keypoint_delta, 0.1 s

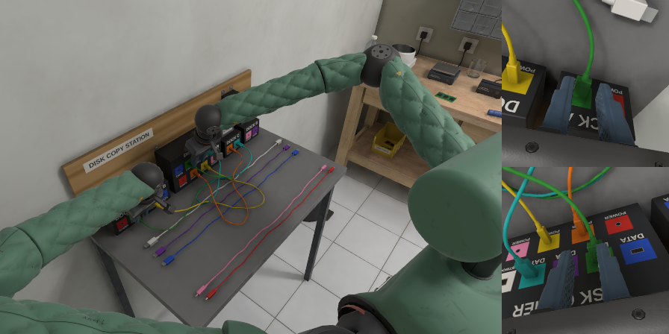R -158 751 901, -26 94 24, -67 0 -74, 24. L -315 810 702, -29 93 21, -58 0 -81, 24. Camera 875, 2 65 76, 100 -3 0

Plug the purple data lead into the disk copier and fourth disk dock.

R526491506516500507501500510 L515490496497500480490501495
